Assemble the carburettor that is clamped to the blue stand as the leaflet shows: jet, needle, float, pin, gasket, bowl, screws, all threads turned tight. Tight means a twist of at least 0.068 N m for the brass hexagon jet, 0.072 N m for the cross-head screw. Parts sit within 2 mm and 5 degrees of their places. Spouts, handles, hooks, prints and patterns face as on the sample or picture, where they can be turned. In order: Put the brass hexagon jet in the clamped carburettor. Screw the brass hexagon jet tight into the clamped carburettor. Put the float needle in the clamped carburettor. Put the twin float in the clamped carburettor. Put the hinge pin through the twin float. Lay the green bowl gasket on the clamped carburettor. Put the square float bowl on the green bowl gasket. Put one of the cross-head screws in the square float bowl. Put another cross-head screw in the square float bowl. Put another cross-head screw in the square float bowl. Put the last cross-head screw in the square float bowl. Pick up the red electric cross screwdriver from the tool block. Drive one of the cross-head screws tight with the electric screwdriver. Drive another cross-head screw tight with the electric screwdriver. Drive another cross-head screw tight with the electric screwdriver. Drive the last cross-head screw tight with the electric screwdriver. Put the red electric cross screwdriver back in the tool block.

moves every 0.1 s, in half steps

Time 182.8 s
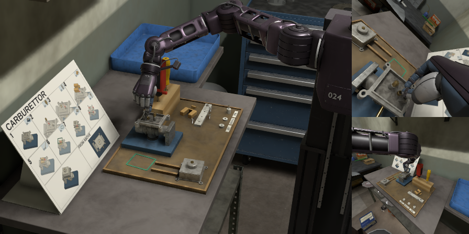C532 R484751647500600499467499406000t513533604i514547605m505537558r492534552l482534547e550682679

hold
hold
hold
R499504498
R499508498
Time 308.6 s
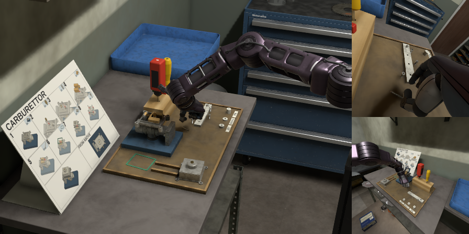C532 R516770666483597518574500567004t515527591i515551592m505537562r492534555l482533550e563692638

hold
hold
hold
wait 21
R502510496501500502500
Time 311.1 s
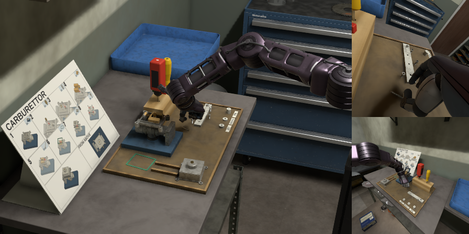C532 R516770666484597518574500567004t514527591i515551592m505537562r492534555l482533550e563692638

R502522496e484506485
R502530496504500502500e479510478
R499528496e480510477
R501528494502500503500e480512480
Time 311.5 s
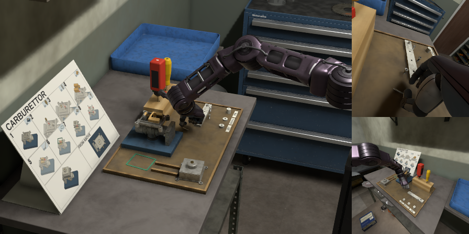C532 R516776666483597520574500567004t514527591i515551592m505537562r492534555l482533550e560694636

R502524496502500503500e483508480
R503514498
hold
hold
